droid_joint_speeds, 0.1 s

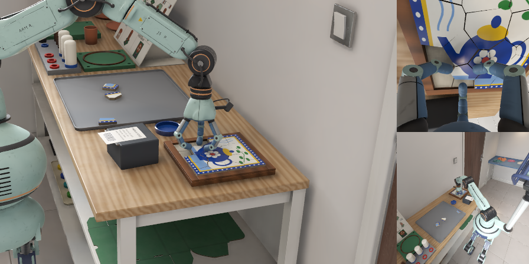R joints 115 58 68 4 58 88, -332 -566 29, -12 5 -99, -89 43 13, 41, tips 0 -29 133, 25 14 133, -25 14 133. Torso joints 144. Base. Camera -1803 6 813, 85 -33 -42, -34 -94 4

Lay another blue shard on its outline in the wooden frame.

[-0.01, -0.12, 0.12, 0.05, -0.01, -0.14, 0.67, 0.000, 0.000, 0.000, 0.000, 0.000, 0.000, 0.000, 0.000, 0.000, 0.000, 0.000, 0.000, 0.00]
